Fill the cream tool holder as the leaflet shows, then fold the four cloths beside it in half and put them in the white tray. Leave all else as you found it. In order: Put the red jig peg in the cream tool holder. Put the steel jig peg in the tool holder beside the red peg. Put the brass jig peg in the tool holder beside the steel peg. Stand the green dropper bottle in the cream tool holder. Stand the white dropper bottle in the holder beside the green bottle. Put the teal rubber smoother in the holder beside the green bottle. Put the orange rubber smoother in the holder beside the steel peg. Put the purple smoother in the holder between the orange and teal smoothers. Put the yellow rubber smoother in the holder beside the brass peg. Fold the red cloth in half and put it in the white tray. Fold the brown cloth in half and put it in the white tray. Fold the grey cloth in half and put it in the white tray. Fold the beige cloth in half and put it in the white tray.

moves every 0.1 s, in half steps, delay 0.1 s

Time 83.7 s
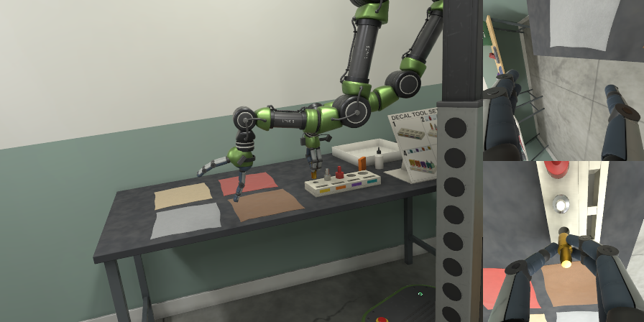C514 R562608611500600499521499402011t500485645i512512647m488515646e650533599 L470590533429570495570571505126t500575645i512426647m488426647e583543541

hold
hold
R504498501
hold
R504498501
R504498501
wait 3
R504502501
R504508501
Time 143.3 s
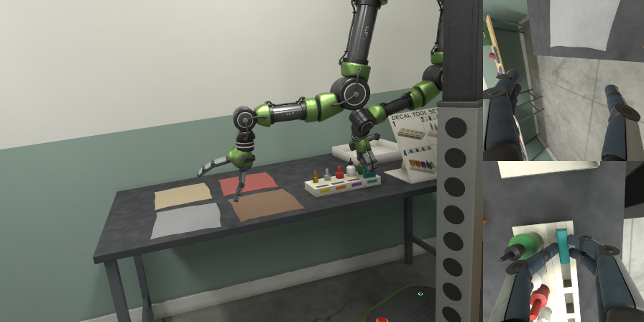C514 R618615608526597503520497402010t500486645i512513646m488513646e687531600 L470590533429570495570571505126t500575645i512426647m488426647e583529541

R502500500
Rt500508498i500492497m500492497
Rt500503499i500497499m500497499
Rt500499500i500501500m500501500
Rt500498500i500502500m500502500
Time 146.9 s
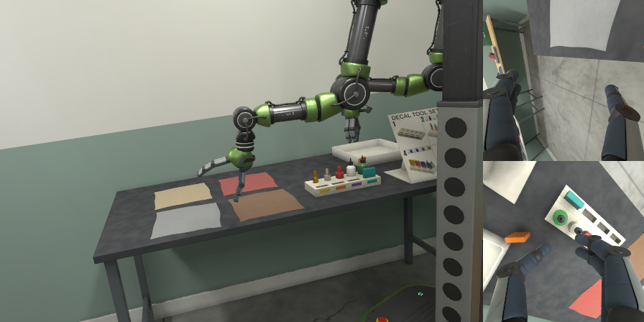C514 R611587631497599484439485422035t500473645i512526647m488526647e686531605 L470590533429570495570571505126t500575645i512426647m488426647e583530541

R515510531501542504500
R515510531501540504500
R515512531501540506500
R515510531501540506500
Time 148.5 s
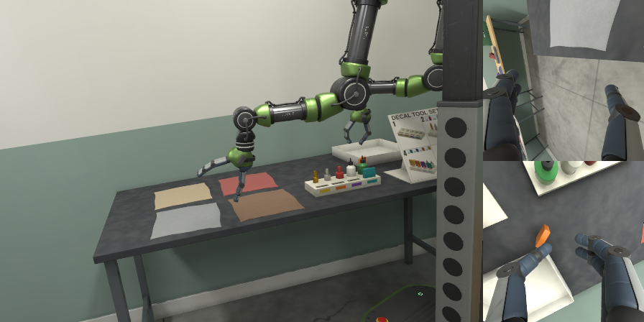C514 R619595654475597502404474508035t500473645i512526647m488526647e689531607 L470590533429570495570571505126t500575645i512426647m488426647e583529541

R517520515500542500500
R519524510497542495500
R522528504497540493500
R522530502495540493500
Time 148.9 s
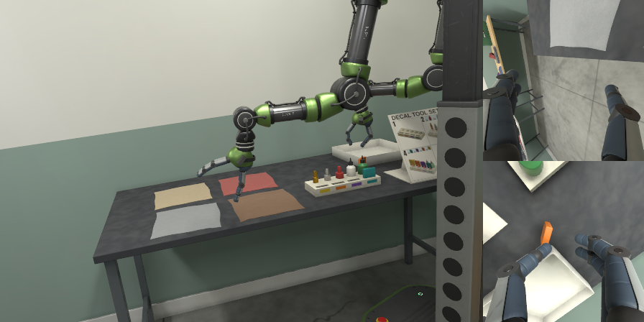C514 R622599657477597507408475532035t500473645i512526647m488526647e689531608 L470590533429570495570571505126t500575645i512426647m488426647e583529541

R523534498495540493500
R521532498496540491500
R521530498496538491500
R518526499497534493500
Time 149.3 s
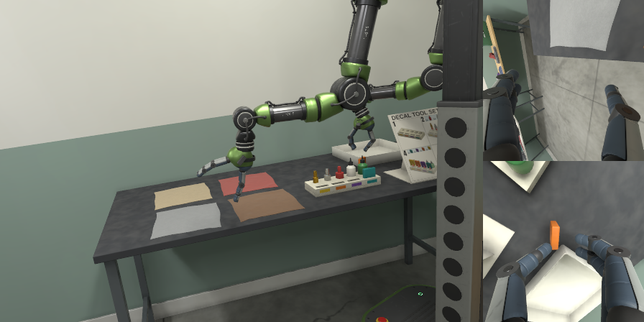C514 R625605657484598510418481554035t500473645i512526647m488526647e688531609 L470590533429570495570571505126t500575645i512426647m488426647e583529541

R516520499497526495500
R512514500498518498500
R508508499498510498500
hold
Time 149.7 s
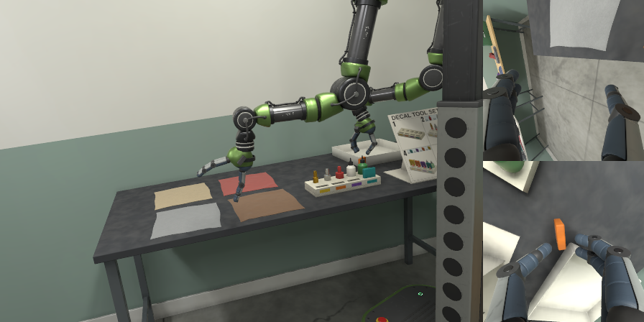C514 R627608657488599510426484566035t500473645i512526647m488526647e687531610 L470590533429570495570571505126t500575645i512426647m488426647e583529541

hold
hold
R502504500498500498500
R500512500497500495500
R498520500493502493500
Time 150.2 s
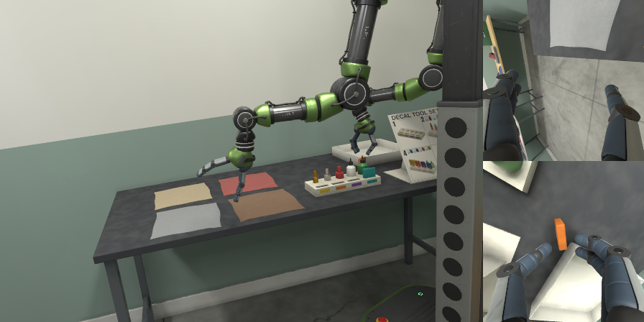C514 R628609657489599510427485567035t500473645i512526647m488526647e687531610 L470590533429570495570571505126t500575645i512426647m488426647e583529541

R498526500491502492500t500501500i500499500m500499500
R498530498490502490500
R498534500490502490500t500501500
R498534500492502490500t500503499i500497499m500497499
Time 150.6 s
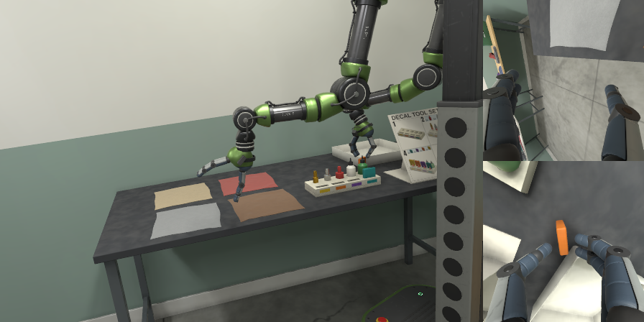C514 R627613657494600505427492568034t500474645i512525647m488525647e682530614 L470590533429570495570571505126t500575645i512426647m488426647e583529541

R500532500493500493500t500502500i500498500m500498500
R502524498495500495500t500503499i500497499m500497499
R502518498t500507498i500494499m500495499
R504510499t500501500i500499500m500499500
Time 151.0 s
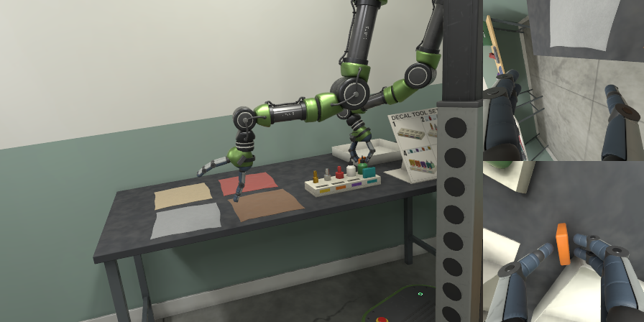C514 R627619657499600501427499569030t500476645i512523646m488523646e676528619 L470590533429570495570571505126t500575645i512426647m488426647e583530541

Rt500498501i500502501m500501501
R502500500500500500500i500503501
hold
Rm500501500
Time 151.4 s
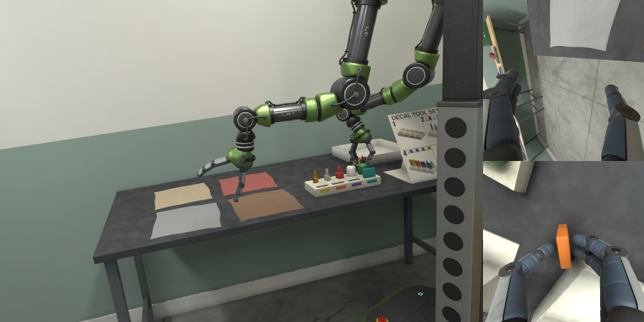C514 R627620656500600500427500569028t500476645i512522647m488522647e675528619 L470590533429570495570571505126t500575645i512426647m488426647e583530541

Rt500503500i500496500m500496500
Rt500504500i500495500m500495500
Rt500504500i500495500m500495500
Rt500504500i500495500m500495500
Rt500504500i500495500m500495500
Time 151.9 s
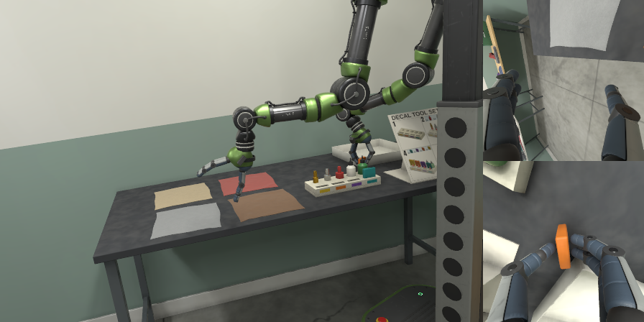C514 R627620656500600500427500569022t500479645i512519647m488518647e675528620 L470590533429570495570571505126t500575645i512426647m488426647e583530541

Rt500504500i500495500m500495500
Rt500504500i500495500m500495500
Rt500499500i500495500m500495500
Rt500503499i500497499m500497499
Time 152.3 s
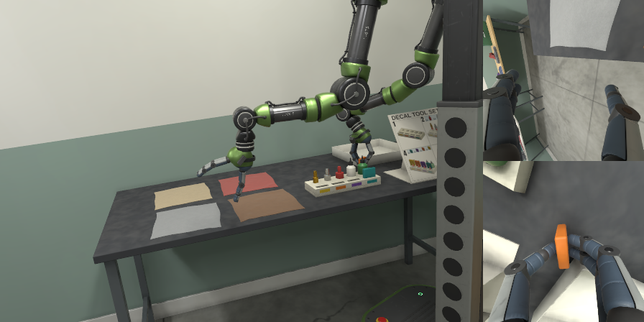C514 R627620656500600500427500569013t500483645i512514647m488514647e675528620 L470590533429570495570571505126t500575645i512426647m488426647e583530541

Rt500510496i500494497m500493497
Rt500517493i500490495m500490495
Rm500489495
Rt500515494i500488495m500488495
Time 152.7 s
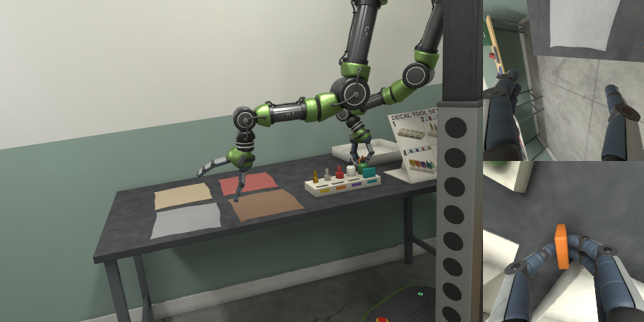C514 R627620656500600500427500569010t500484645i512512646m488512647e675528620 L470590533429570495570571505126t500575645i512426647m488426647e583530541

hold
hold
R504482499503498505500
R504464499508494510500
R503446496512488514500
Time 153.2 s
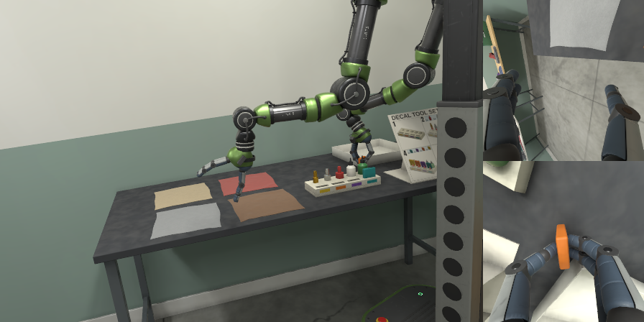C514 R627619657499600501427498568010t500485644i512512646m488512647e676528619 L470590533429570495570571505126t500575645i512426647m488426647e583530541

R501440496513480517500
R497444495511472516500
R491452496510466514500
R486460497506462511500
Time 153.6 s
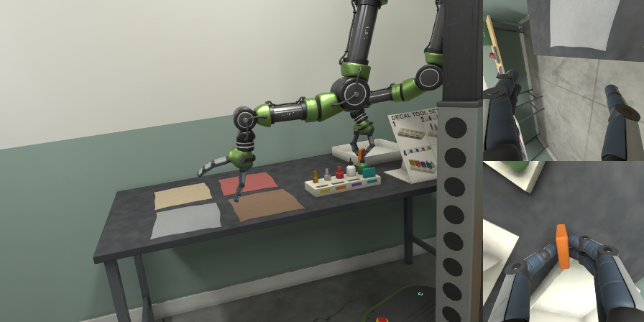C514 R626609656489599507420486558010t500485644i512512646m488512647e684531612 L470590533429570495570571505126t500575645i512426647m488426647e583530541

R484464499506462511500
R484464499506462511500
R484464497506460511500
R483466495504460509500
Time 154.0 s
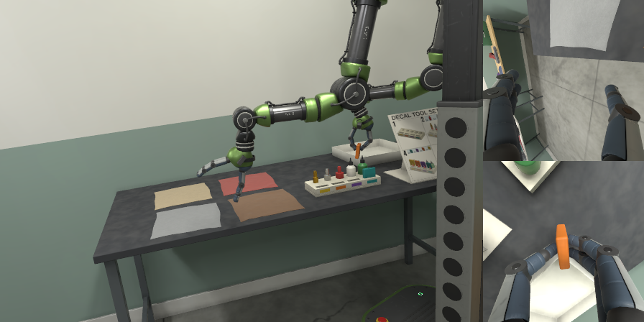C514 R622603656480598507410479538010t500485644i512512646m488512647e687531609 L470590533429570495570571505126t500575645i512426647m488426647e583529541

R481470490503460507500
R476474487502460502500
R471476482502460498500
R467478480503460496500
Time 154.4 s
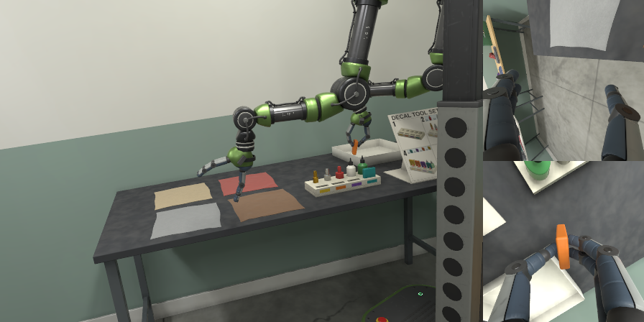C514 R619598654476597504404475514010t500485644i512512646m488512647e688531608 L470590533429570495570571505126t500575645i512426647m488426647e583530541

R466480477501460496500
R466480475501460496500
R466480475501460496500
R468482476501460496500
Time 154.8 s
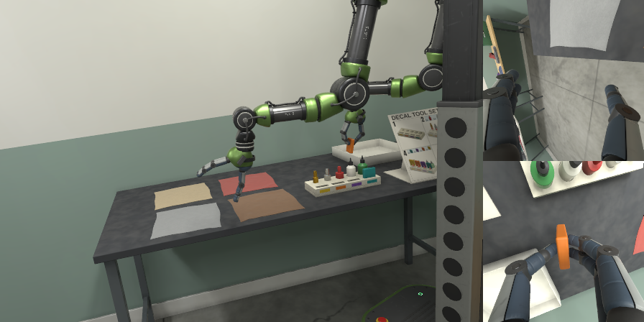C514 R612595650478597499403478490010t500485644i512512646m488512647e684531609 L470590533429570495570571505126t500575645i512426647m488426647e583529541

R468482476501460496500
R466480477501460496500
R466480475501458496500
R466482475501458496500
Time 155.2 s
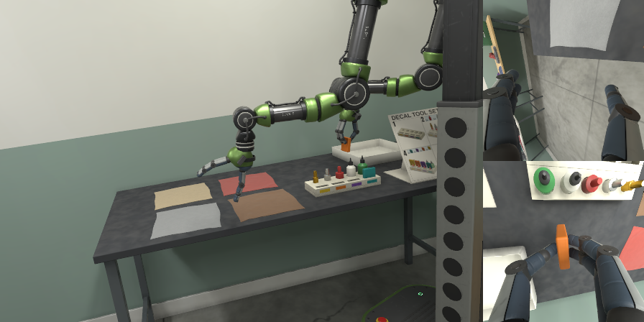C514 R606592646481598494408481467010t500485644i512512646m488512647e680530609 L470590533429570495570571505126t500575645i512426647m488426647e583530541

R466482473501460496500
R469486468503460496500
R474490463503460496500
R477494457504460499500
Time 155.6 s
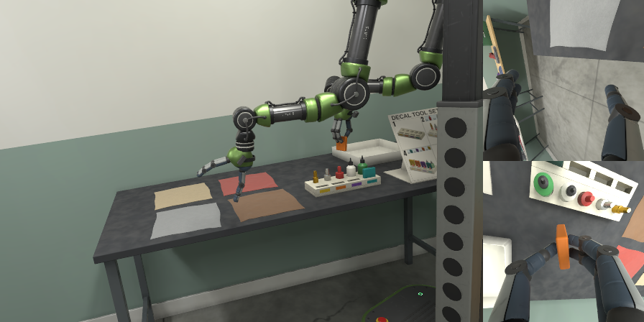C514 R600589641486599491418483445010t500485644i512512646m488512647e676529609 L470590533429570495570571505126t500575645i512426647m488426647e583530541

R478498455504460499500
R478498453504460499500
R478498453505460497500
R478498453507460497500
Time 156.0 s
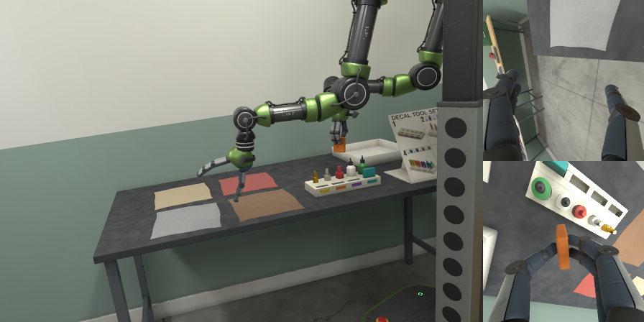C514 R596589633490599490433486427010t500485644i512512646m488512647e674529607 L470590533429570495570571505126t500575645i512426647m488426647e583530541

R478498453507460497500
R478500453504460499500
R481498452504460499500
R481498452504460499500
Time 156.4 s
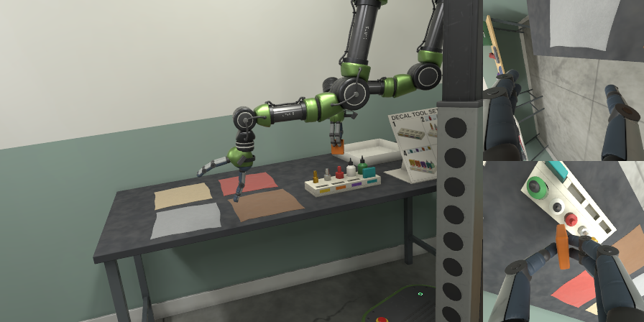C514 R591589625494599492453490412010t500485644i512512646m488512647e673529605 L470590533429570495570571505126t500575645i512426647m488426647e583530541

R478498453507460497500
R478498453505460497500
R478498453505460497500
R481502452504460499500
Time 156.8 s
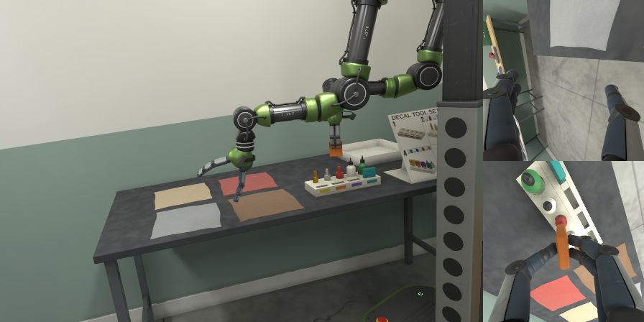C514 R587589617498600494475494403010t500485644i512512646m488512647e671528602 L470590533429570495570571505126t500575645i512426647m488426647e583530541

R482504452504460499500
R489512451506460501500
R495520450506460501500t500513495m500487494
R501536449506460501500
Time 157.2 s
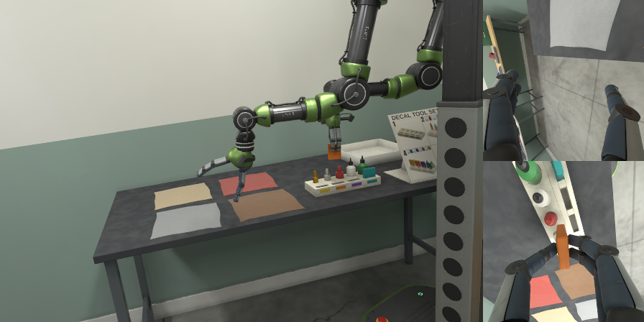C514 R584590609500600497499497400010t500485644i512512646m488512647e670528600 L470590533429570495570571505126t500575645i512426647m488426647e583530541

R503548454504462501500
R502564466502472500500
R502572480502484500500
R501566492
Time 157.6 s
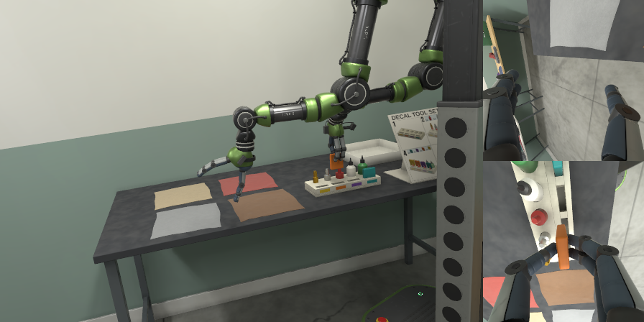C514 R584599602500600500520500402010t500485644i512512646m488512646e672528598 L470590533429570495570571505126t500575645i512426647m488426647e583530541

R503552496
R504530499
hold
hold
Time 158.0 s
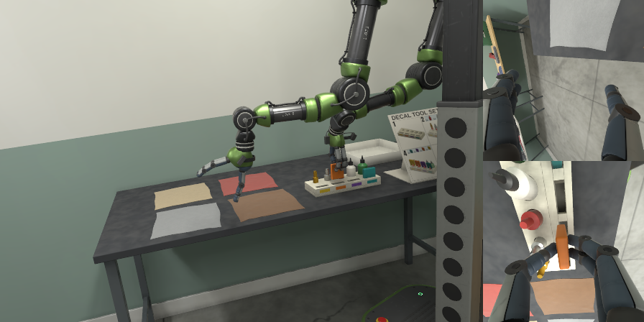C514 R584608601500600500521500402010t500485644i512512646m488512646e670528597 L470590533429570495570571505126t500575645i512426647m488426647e583530541

hold
R502498500
hold
R502504500498498500500
R502508498496498501500
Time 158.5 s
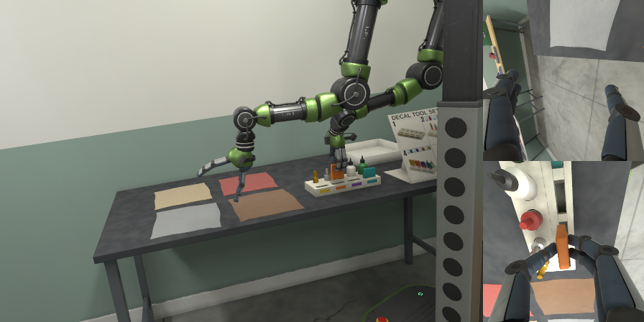C514 R584608601500600500521500402010t500485644i512512646m488512646e670528597 L470590533429570495570571505126t500575645i512426647m488426647e583530541

R503512496496498501500
R505514497496498501500
R505514497496498501500
R504510499496498501500
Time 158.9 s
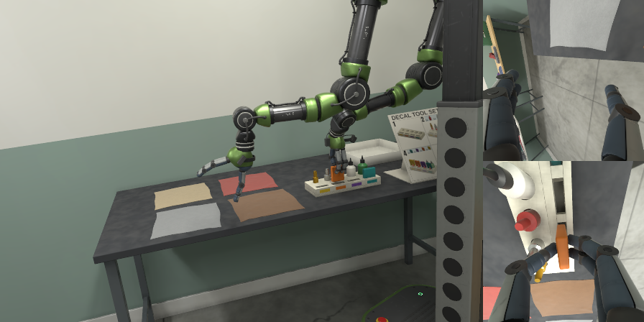C514 R584610601500600497523498403010t500485644i512512646m488512646e670528597 L470590533429570495570571505126t500575645i512426647m488426647e583530541

R502506498
hold
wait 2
R504500501
R504502501
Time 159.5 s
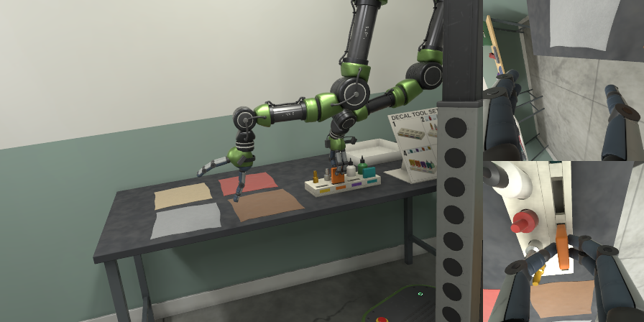C514 R584612601499600496523496403010t500485644i512512646m488512646e670528598 L470590533429570495570571505126t500575645i512426647m488426647e583530541

R504504499
R502506498
R502510498
R502514500
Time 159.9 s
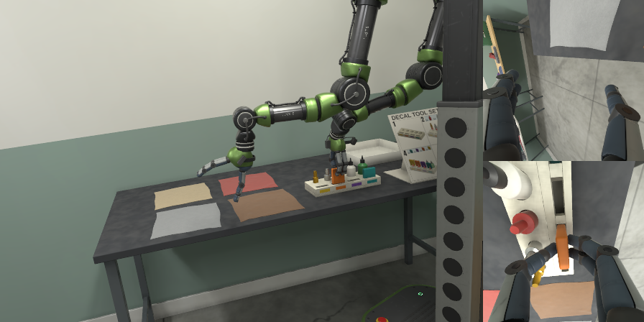C514 R584612601499600496523496403010t500485644i512512646m488512646e670528598 L470590533429570495570571505126t500575645i512426647m488426647e583530541

R502516500
R502518500
R502518498
R502518498
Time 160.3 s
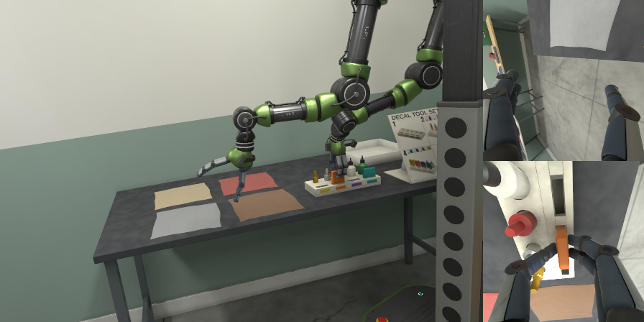C514 R584615601499600496523496403010t500485644i512512646m488512646e669527598 L470590533429570495570571505126t500575645i512426647m488426647e583530541

R502514498
R504512501
hold
hold
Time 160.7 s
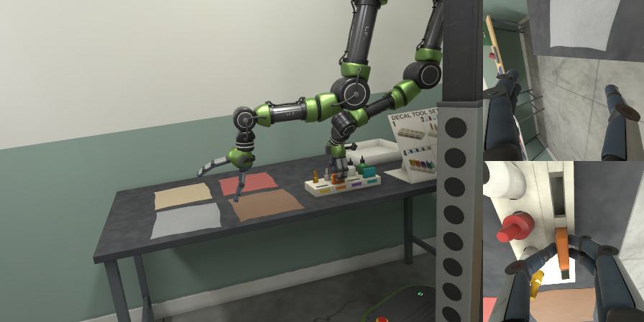C514 R584618601499600496523496403010t500485644i512512646m488512646e667527597 L470590533429570495570571505126t500575645i512426647m488426647e583530541

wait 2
Rt500510496i500490496m500491496
R502498498t500503499i500497499m500497499
Rt500499500i500501500m500501500
Rt500498500i500502500m500502500
Rt500497500i500503500m500503500
Rt500496500i500504500m500504500
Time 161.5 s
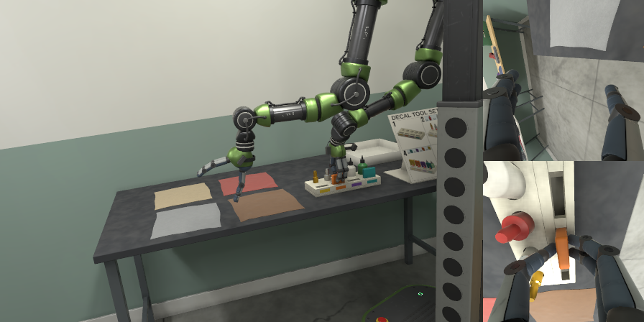C514 R584619601499600496523496403014t500483645i512514647m488514647e667527597 L470590533429570495570571505126t500575645i512426647m488426647e583530541

Rt500495500i500506500m500506500
Rt500498500
Rt500499501
hold
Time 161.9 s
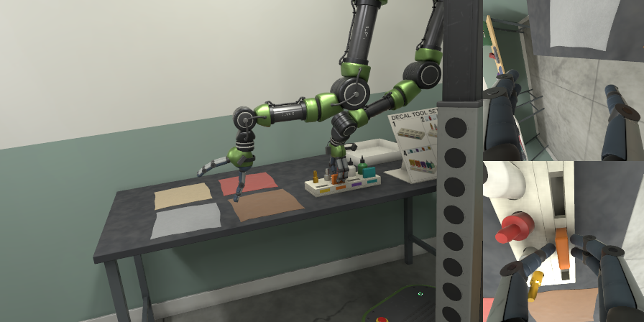C514 R584619601499600496523496403023t500478645i512519647m488519647e667527597 L470590533429570495570571505126t500575645i512426647m488426647e583530541

hold
R502480500
R502458500502500500500
R502430498504502501500
R504414501
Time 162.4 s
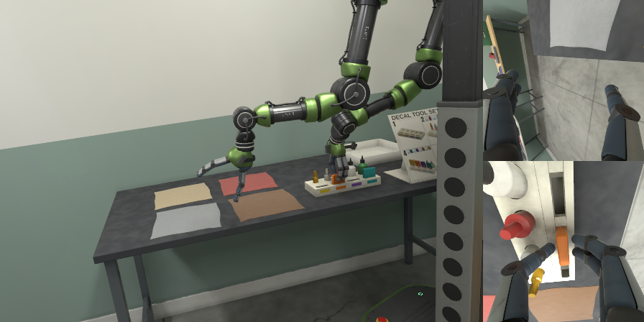C514 R584616601499600496523496403025t500478646i512520647m488520647e668527597 L470590533429570495570571505126t500575645i512426647m488426647e583530541

R508400510504504499500
R518400526505508495500t500499500i500501500m500501500
R527416550504516491500
R539438574502520488500m500501500
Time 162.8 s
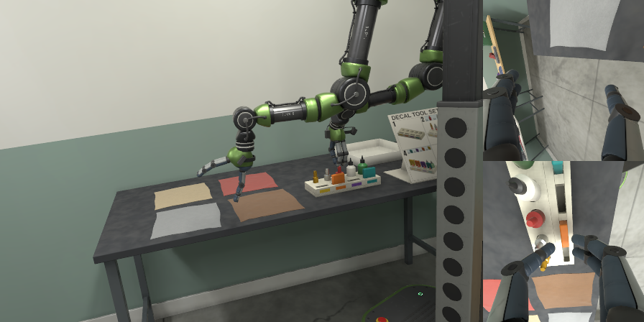C514 R585600602500600499521499402025t500478646i512521647m488521647e674529598 L470590533429570495570571505126t500575645i512426647m488426647e583530541

R548460594501524486500
R550472601499526486500t500499500i500501500m500501500
R552480603499526486500
R552482603499526486500t500499500i500501500m500501500
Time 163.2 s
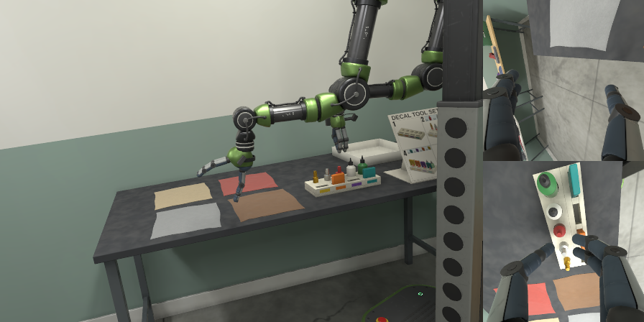C514 R592591617507600498508498400027t500477646i512521647m488522647e676530601 L470590533429570495570571505126t500575645i512426647m488426647e583530541

R554482604499526486500i500501500m500501500
R554482604501526486500t500499500i500501500m500501500
R552482603501526486500
R552482603501526486500t500499500i500501500m500501500
